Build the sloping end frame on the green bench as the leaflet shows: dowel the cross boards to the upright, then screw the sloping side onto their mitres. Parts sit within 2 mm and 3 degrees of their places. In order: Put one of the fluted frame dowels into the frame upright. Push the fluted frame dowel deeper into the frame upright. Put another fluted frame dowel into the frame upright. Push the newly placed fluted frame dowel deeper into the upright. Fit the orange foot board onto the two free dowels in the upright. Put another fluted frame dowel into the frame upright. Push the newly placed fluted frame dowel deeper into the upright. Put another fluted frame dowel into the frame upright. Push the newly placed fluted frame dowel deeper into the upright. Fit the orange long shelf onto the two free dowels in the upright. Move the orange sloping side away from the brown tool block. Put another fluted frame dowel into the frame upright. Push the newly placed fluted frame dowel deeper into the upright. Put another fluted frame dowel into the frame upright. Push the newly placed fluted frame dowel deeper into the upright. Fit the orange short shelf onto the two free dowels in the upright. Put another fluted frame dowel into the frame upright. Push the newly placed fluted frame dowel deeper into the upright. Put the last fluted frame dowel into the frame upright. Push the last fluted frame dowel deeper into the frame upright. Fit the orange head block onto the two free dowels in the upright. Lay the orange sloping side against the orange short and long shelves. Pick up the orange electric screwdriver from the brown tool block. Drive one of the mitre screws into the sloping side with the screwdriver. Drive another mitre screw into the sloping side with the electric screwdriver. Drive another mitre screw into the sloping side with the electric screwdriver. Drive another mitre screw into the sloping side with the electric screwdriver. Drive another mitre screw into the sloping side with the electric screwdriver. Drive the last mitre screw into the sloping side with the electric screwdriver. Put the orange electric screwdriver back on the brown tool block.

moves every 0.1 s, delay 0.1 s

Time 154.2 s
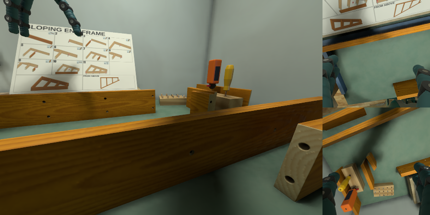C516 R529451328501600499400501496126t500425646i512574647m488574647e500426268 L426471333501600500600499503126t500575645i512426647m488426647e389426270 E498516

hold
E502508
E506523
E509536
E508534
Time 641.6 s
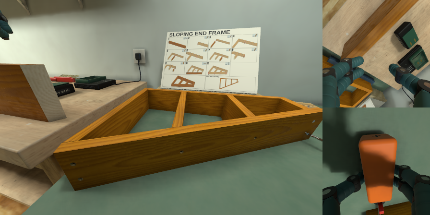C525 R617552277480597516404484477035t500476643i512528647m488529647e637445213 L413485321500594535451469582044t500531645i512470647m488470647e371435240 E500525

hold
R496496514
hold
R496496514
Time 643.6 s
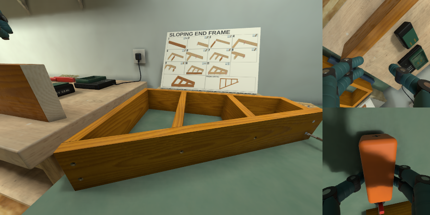C525 R617552278480597516404484477035t500476643i512528647m488529647e638446214 L413486321500594535451469582044t500531645i512470647m488470647e371435240 E500525

hold
hold
hold
hold
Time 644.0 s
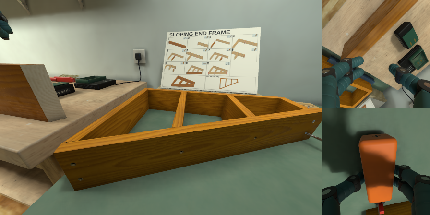C525 R617552278480597516404484477035t500476643i512528647m488529647e638446214 L413486321500594535451470582044t500531645i512470647m488470647e371435240 E500525

hold
hold
hold
hold
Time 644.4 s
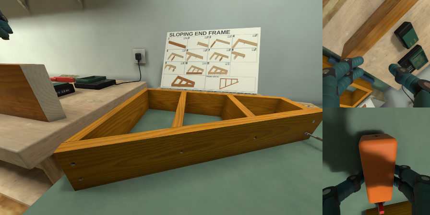C525 R617552278480597516404484477035t500476643i512528647m488529647e638446214 L413486321500594535451470582044t500531645i512470647m488470647e371435240 E500525

hold
hold
R497497509
R499498505501500501500
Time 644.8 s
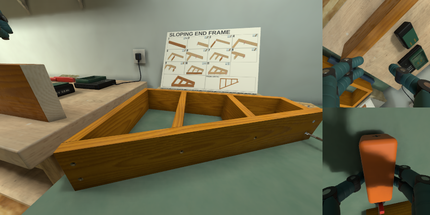C525 R617552278480597516404484477035t500476643i512528647m488529647e638446214 L413486321500594535451470582044t500531645i512470647m488470647e371435240 E500525

R500498500
R502497493500500501500
R504491482e498497476
R506481474e494494463
